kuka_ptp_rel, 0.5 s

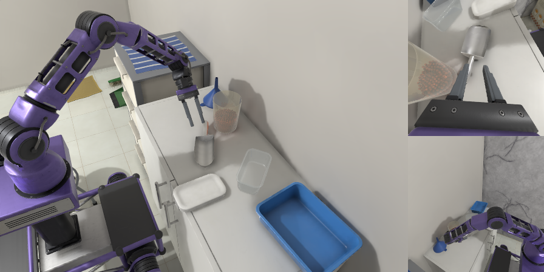R joints -29 54 -8 80 -35 69 -25, 564 75 61, 2 -68 -73, -92 27 -27, 33. Torso joints 86. Camera 223 -680 799, 31 64 -70, 90 -44 1

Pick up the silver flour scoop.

PTP_REL {A1 2.00, A2 2.87, A3 -1.45, A4 0.96, A5 -1.08, A6 -5.41, A7 2.66}
